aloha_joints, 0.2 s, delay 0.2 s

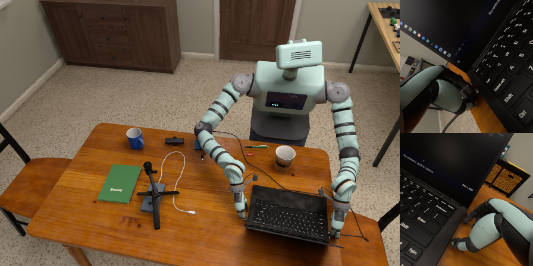R joints 71 46 -47 82 67 -66 76, 694 -131 13, 2 34 -94, 100 -5 0, 21, tips 13 16 105, 13 63 105, 5 37 62. L joints 61 26 -10 77 44 -92 39, 715 222 14, 6 12 -99, -99 12 -4, 6, tips 13 -29 104, 18 -48 105, 4 -47 105. Torso joints 123. Base. Camera 1382 -144 1151, -70 -17 -69, -20 98 -4
[1.063, 0.452, -0.180, 1.339, 0.776, -1.606, 0.675, 0.08, 0.013, -0.029, 0.104, 0.018, -0.048, 0.105, 0.004, -0.047, 0.105, 1.231, 0.794, -0.825, 1.428, 1.170, -1.145, 1.323, 0.27, 0.013, 0.016, 0.105, 0.013, 0.063, 0.105, 0.005, 0.037, 0.062, 0.123, 0.000, 0.000, 0.000]

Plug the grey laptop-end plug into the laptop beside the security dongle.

[1.064, 0.450, -0.183, 1.334, 0.772, -1.600, 0.674, 0.00, 0.014, -0.048, 0.096, 0.017, -0.038, 0.100, 0.004, -0.039, 0.101, 1.230, 0.795, -0.825, 1.428, 1.170, -1.144, 1.323, 0.26, 0.013, 0.016, 0.105, 0.012, 0.063, 0.105, 0.005, 0.037, 0.062, 0.123, 0.000, 0.000, 0.000]
